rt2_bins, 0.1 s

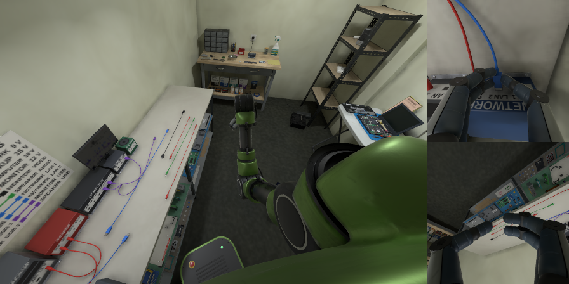R 583 -383 1201, 27 12 -96, -39 92 0, 16, tips 0 -17 130, 12 16 131, -12 16 131. L 249 740 899, 13 1 -99, -70 71 -8, 7, tips 0 13 144, 12 -11 146, -12 -12 147. Base. Head -24 50. Camera 103 -31 1756, 59 -26 -77, -41 -91 0

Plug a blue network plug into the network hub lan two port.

0 128 128 128 128 128 128 223 128 128 128 128 128 128 128 128 128 129 129 128 130 128 128 255 128 128 128 128 128 128 128 128 128 128 128 128 128 128
